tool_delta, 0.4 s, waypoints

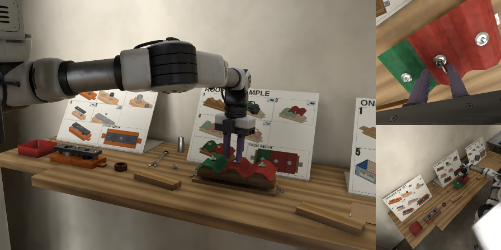R 143 304 934, 0 100 0, 79 0 -62, 31. Base. Camera 396, 1 22 97, 100 -3 0

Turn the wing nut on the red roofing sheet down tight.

R516471500501500486499 B500500500
